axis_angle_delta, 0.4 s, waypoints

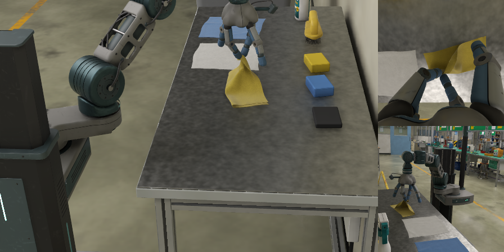R 424 -516 103, 3 -3 -100, -67 74 -4, 0, tips 0 -9 160, 97 0 156, 0 9 160, -98 0 156. Camera -1334 -612 837, 86 13 -49, 12 -99 -4

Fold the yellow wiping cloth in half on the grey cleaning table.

position: -0.2 -1.1 -0.3; rotation: 0.01 0.01 -1.00 4.6; thumb: 0.0 1.4 -0.7; index: 0.0 0.0 0.0; middle: 0.0 -1.9 -1.0; ring: 0.0 0.0 0.0
